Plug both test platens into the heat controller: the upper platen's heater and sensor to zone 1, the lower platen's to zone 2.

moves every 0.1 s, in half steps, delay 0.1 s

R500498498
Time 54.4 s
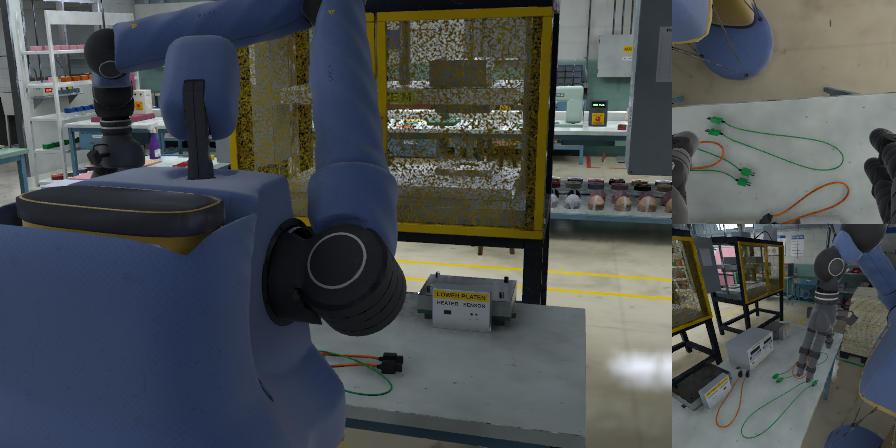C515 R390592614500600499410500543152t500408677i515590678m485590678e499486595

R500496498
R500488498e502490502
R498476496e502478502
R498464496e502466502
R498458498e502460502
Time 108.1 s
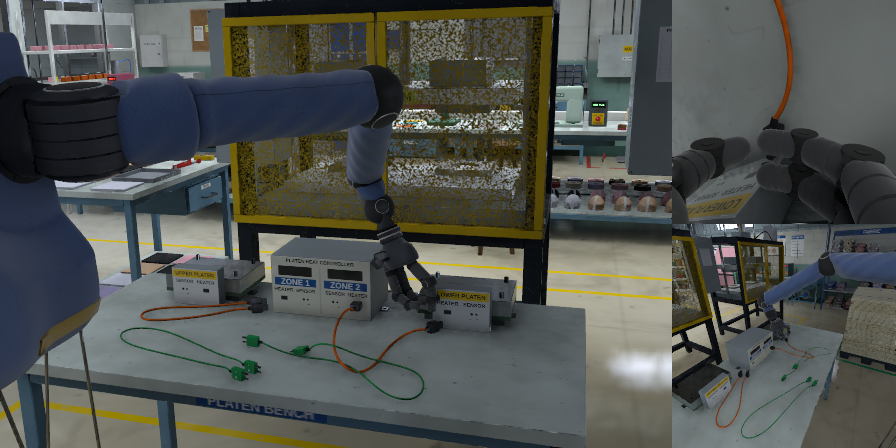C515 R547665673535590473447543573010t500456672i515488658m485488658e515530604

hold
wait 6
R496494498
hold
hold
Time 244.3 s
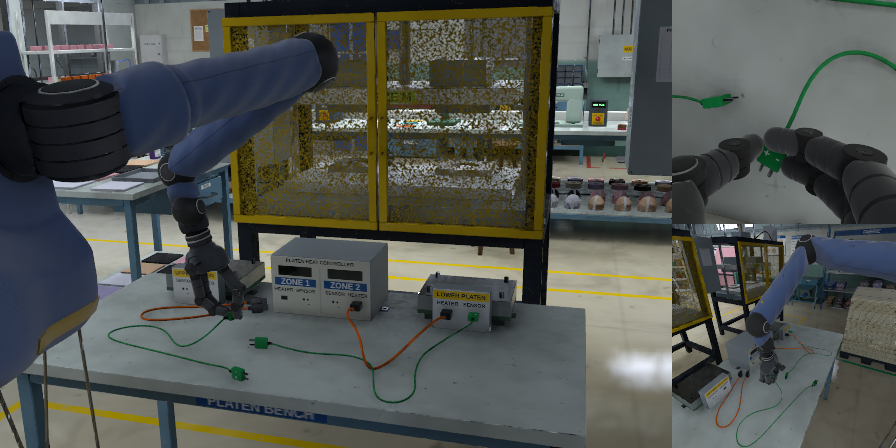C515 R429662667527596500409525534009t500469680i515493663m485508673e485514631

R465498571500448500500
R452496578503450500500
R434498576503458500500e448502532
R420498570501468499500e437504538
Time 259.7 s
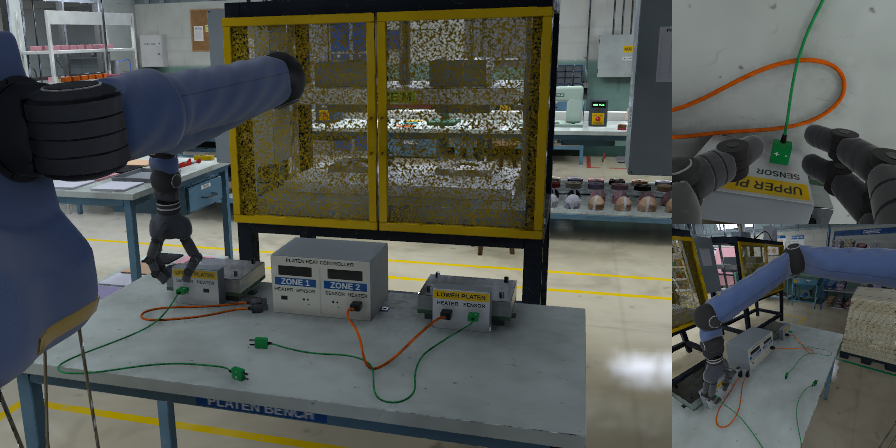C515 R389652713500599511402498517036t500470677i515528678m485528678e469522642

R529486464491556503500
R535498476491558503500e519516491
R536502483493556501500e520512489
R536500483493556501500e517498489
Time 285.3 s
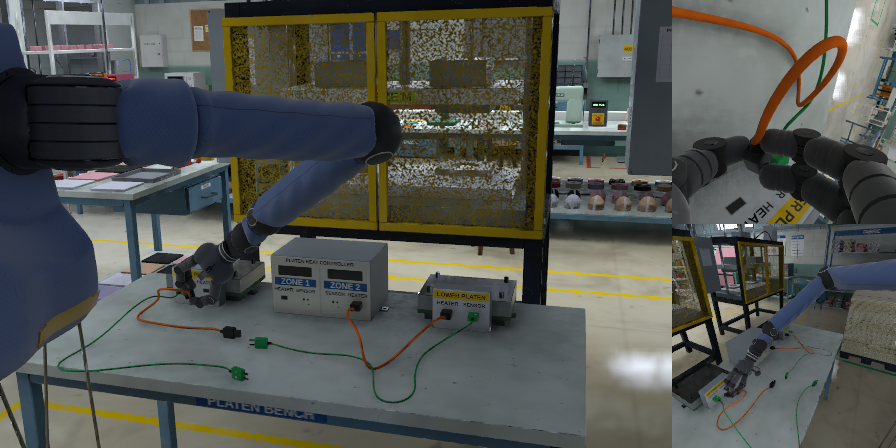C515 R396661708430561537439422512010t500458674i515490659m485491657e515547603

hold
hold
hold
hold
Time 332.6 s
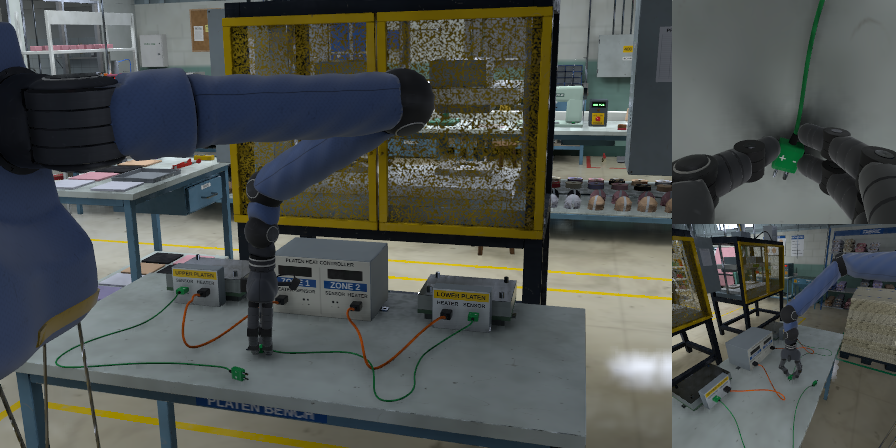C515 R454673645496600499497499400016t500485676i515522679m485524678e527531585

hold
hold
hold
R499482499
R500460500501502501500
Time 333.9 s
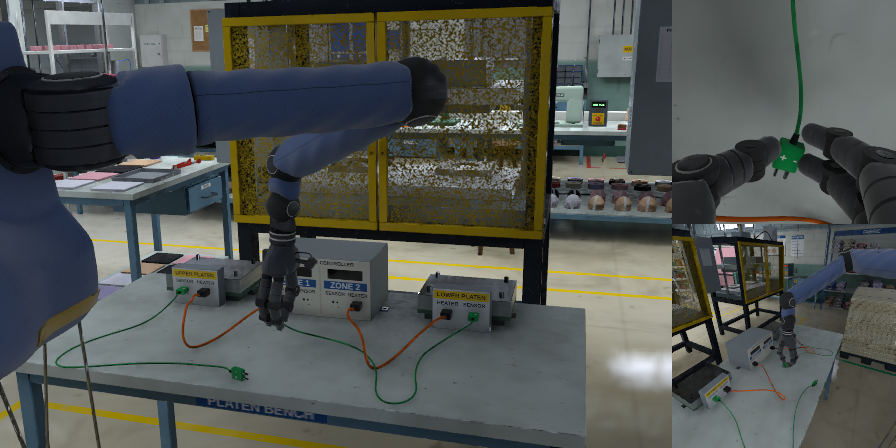C515 R465660653493600502450499414017t500486677i515526681m485524679e532526576

R539492524503554503500
R537490525503554503500
R537492525503556503500
R537492525503554503500
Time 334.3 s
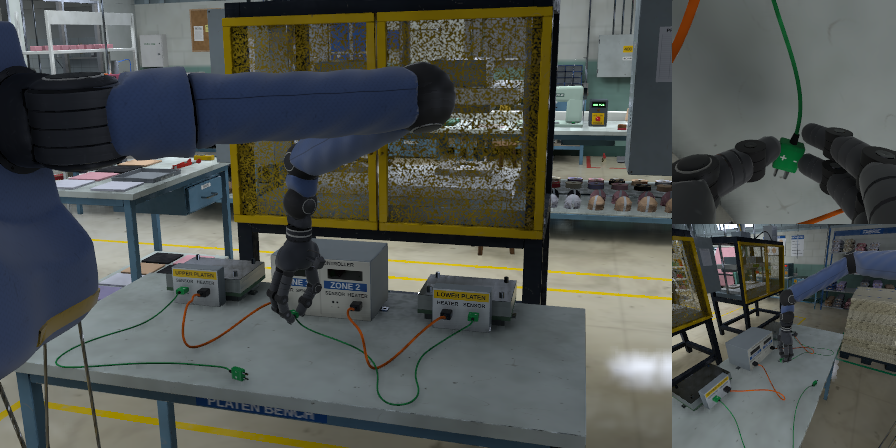C515 R473659659492599507420498440017t500486677i515526681m485524679e534528571

R537494528503552500500e503500492
R536496529503548500500e501496499
R533500535503544500500
R531504536503540500500
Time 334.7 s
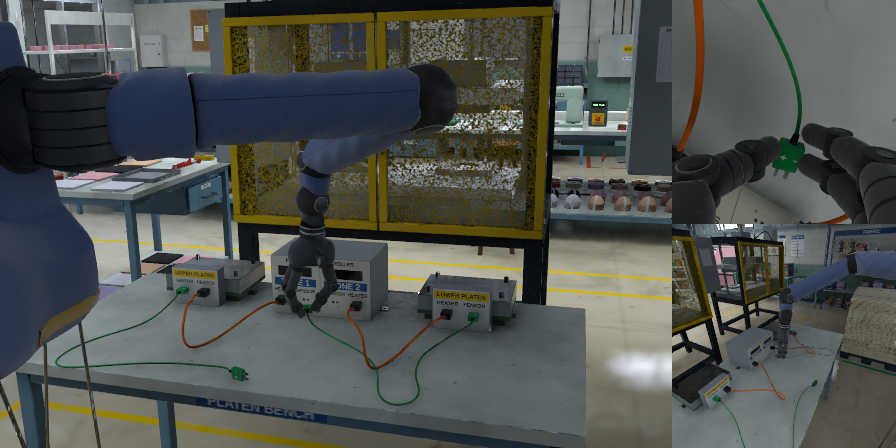C515 R482658665494599511404497473017t500486677i515526681m485524679e535529569

R531510542501534499500
R530514546500530500500
R526514545500526500500
R522512537501522499500
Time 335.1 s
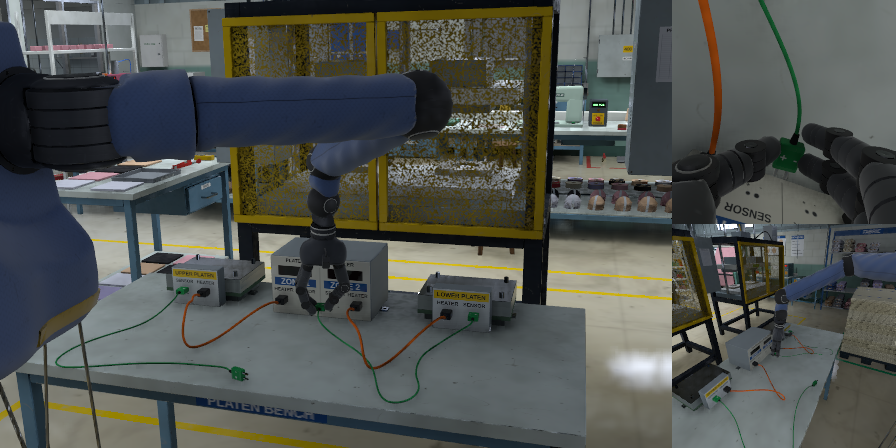C515 R489661675497599512400497497017t500486677i515526681m485524679e533532573

R512504522501514499500
hold
R499496499
hold
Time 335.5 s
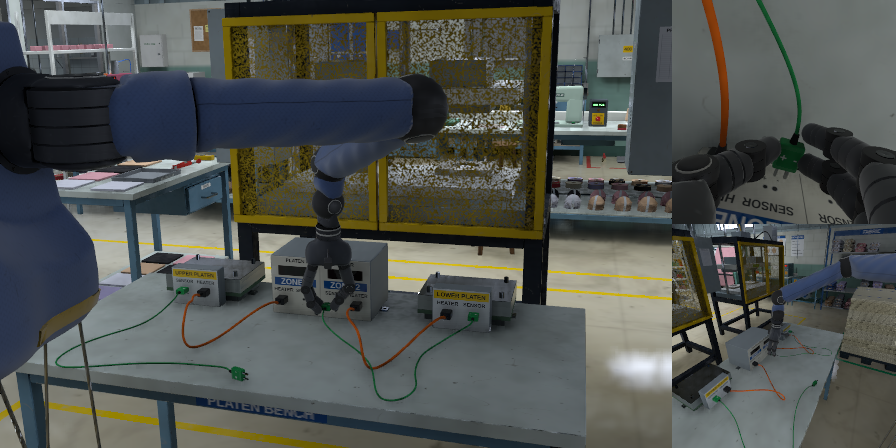C515 R491663679498599512400497506017t500486677i515526681m485524679e532533576

hold
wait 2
R494496500
hold
hold
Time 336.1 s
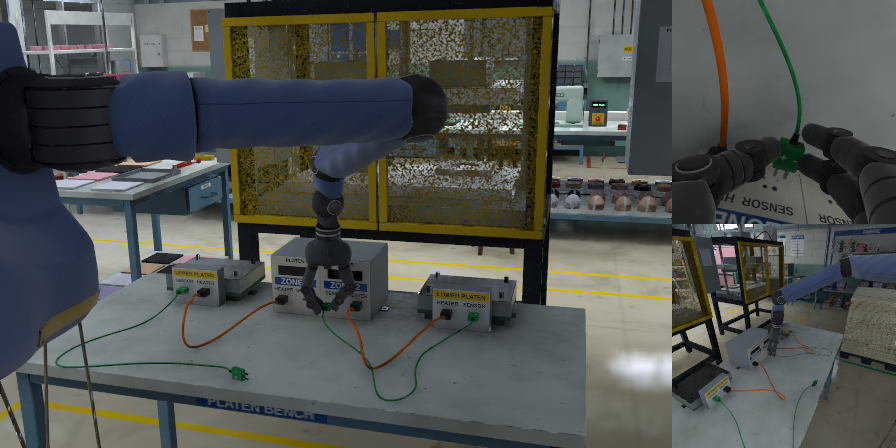C515 R491663679498599513400497506017t500486677i515526681m485524679e532533576

R499498499
hold
R500498500
R503498503
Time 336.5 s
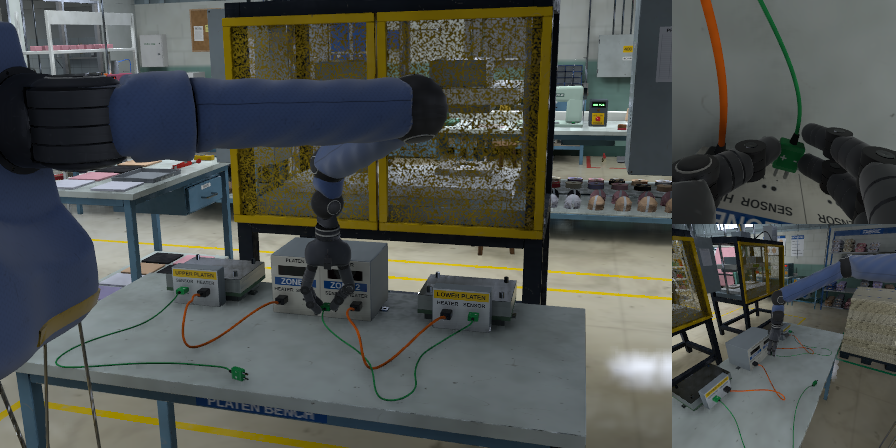C515 R491663679498599513400497506017t500486677i515526681m485524679e532534576

R505500506
R504500507503500500500
R504500507
R504498507e497498508
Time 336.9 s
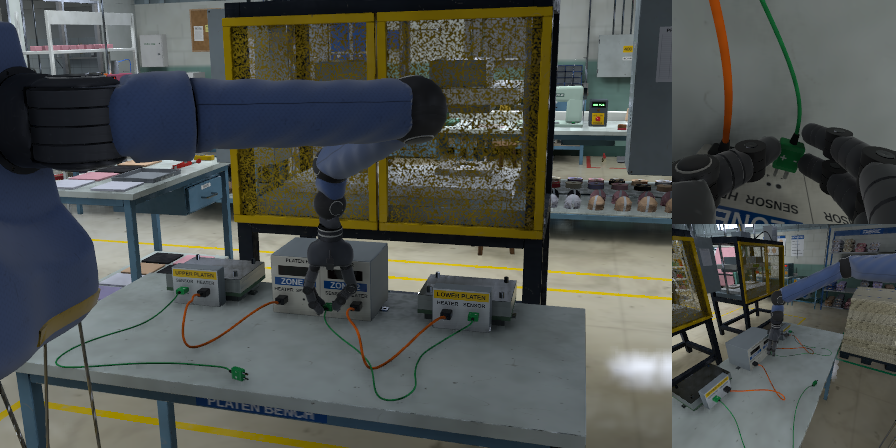C515 R493664681498599514400497506017t500486677i515526681m485524679e532534576

R504498507
R503496509
R503494509
R500496508
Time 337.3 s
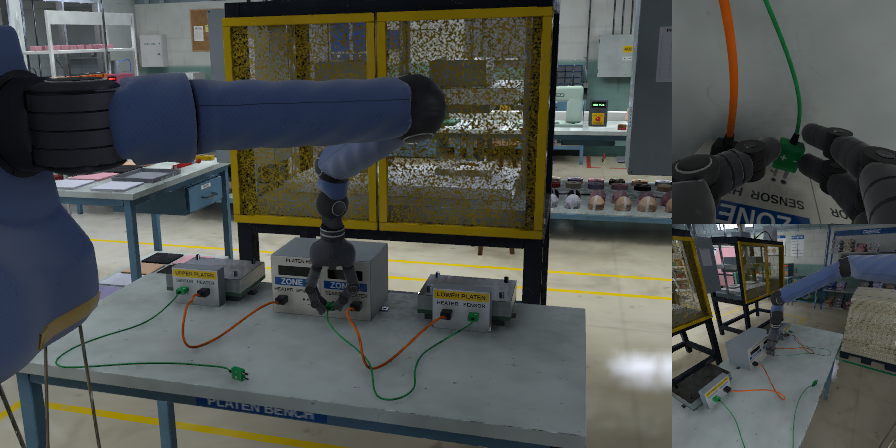C515 R494664683498599514400497506017t500486677i515526681m485524679e531533577

R501498507
R500496508
R501496507
R501496507
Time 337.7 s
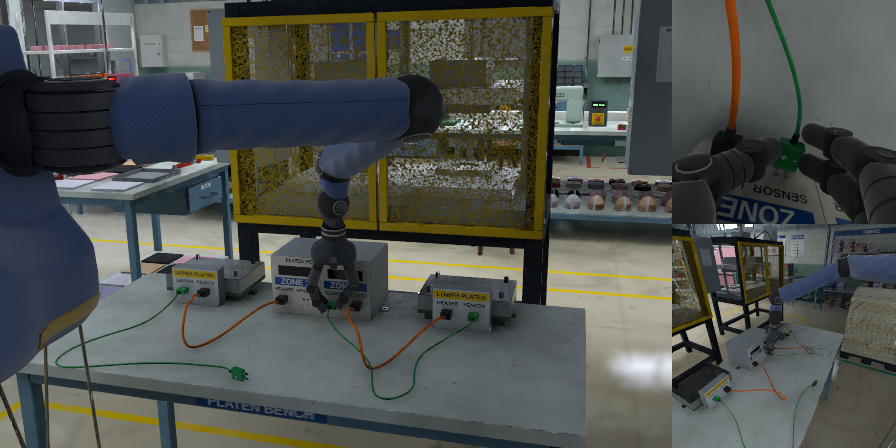C515 R494664685498599514400497505017t500486676i515526681m485525679e531533579

R501496507
R501496507
hold
hold
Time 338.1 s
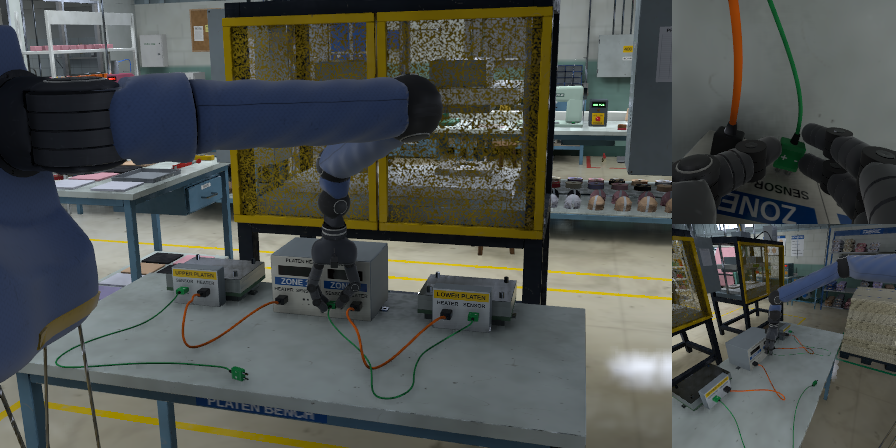C515 R495664686498599514400497505017t500486676i515526681m485525679e530534580

hold
R499496501
R498496504
R501496507
R501494510
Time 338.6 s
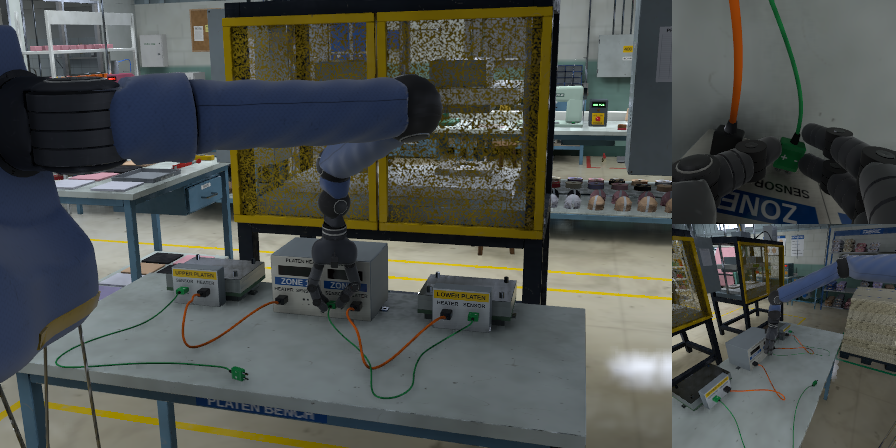C515 R495664686498599514400497505017t500486676i515526681m485525679e530534580

R501494513
R501496516504500499500
R502496517507500496500
R504496513506502497500
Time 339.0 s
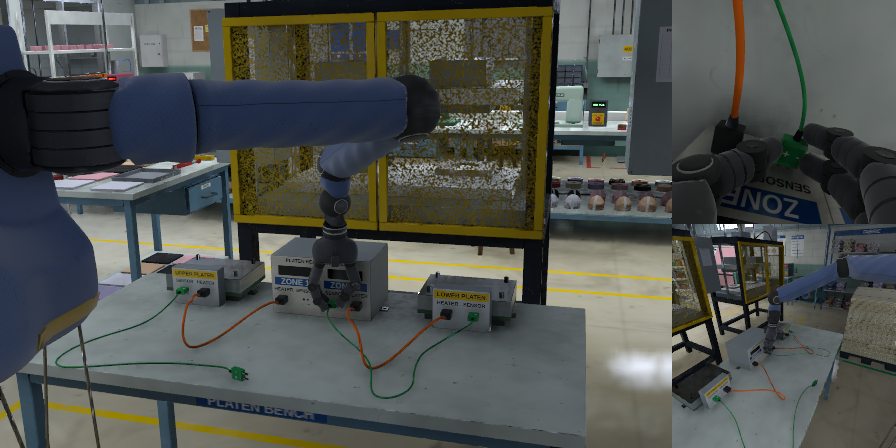C515 R495664687498599514400497505016t500487676i515527682m485526679e530534581

R502496511504502499500
Ri500498500
Ri500496500
Ri500494500
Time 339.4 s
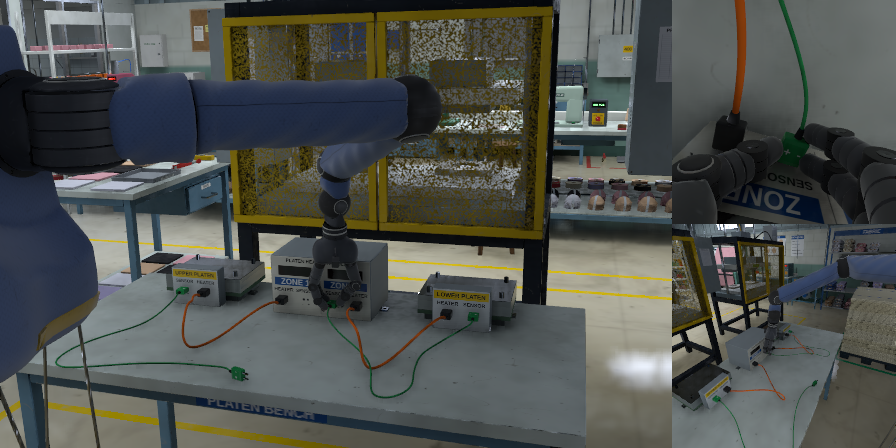C515 R496664688499599516400498505016t500488676i515528682m485526679e530534580

Ri500493500
Ri500493500
Ri500493500
R500496506504500499500
R503496509506500497500
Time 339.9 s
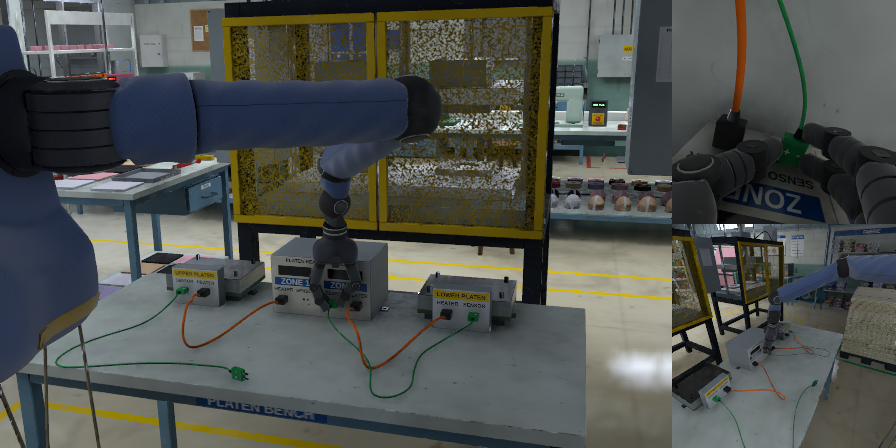C515 R496664688499599516400498505016t500487676i515526683m485525679e530534580

R501494510509502497500
R502494511510502496500
R502496514510502496500
R504496516
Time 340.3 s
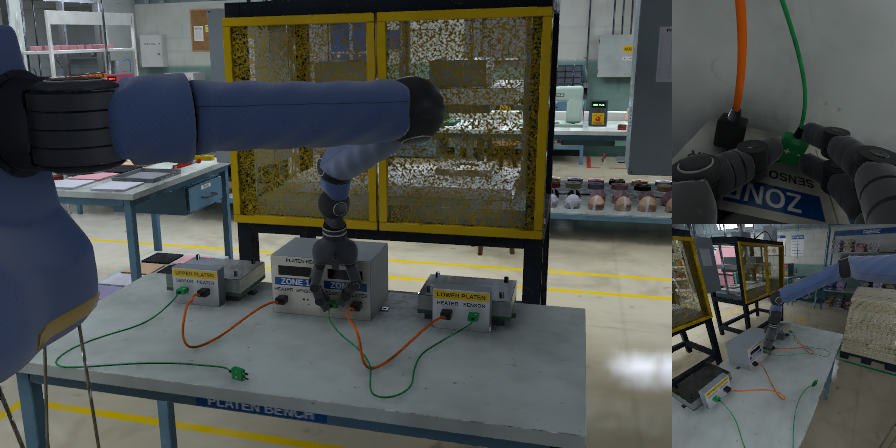C515 R496664688499598520400498505016t500487676i515526684m485525679e531535578

hold
hold
hold
R502496517506504497500
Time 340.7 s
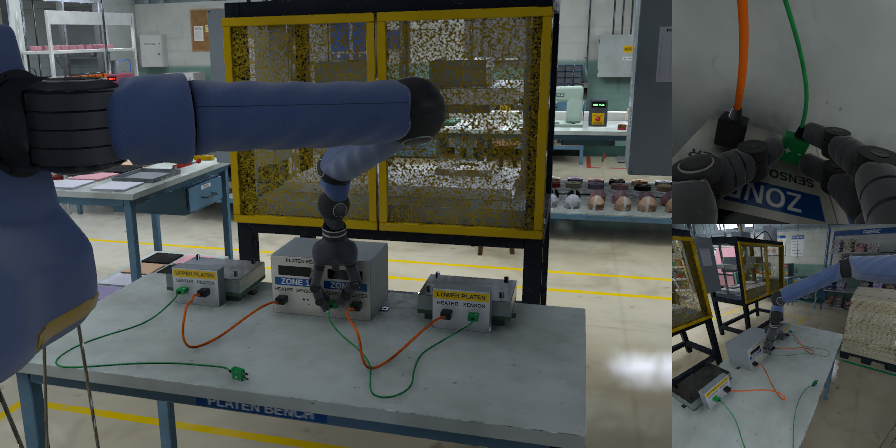C515 R496664689500598522400499504015t500488676i515527684m485525679e531535577

R504494519509504497500
R504494519509504497500
R504496521
hold
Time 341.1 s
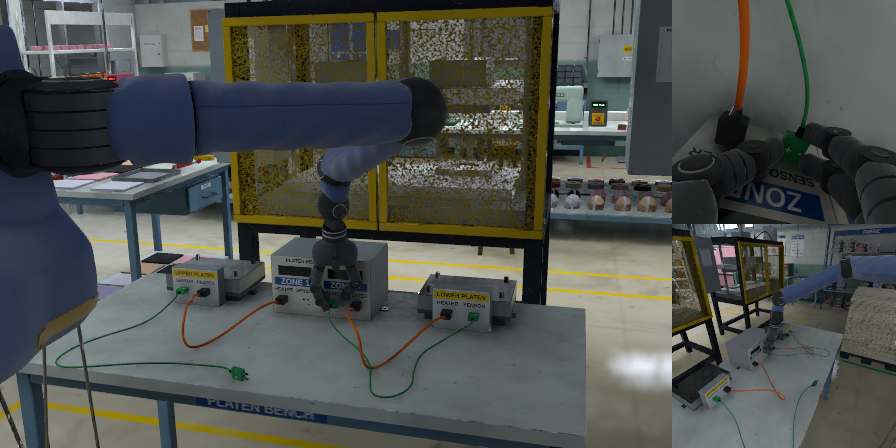C515 R496664689500597524400500503015t500488676i515527684m485525679e532535576

R504494521506506497500
hold
hold
R502496514504502499500
R501496504501500499500
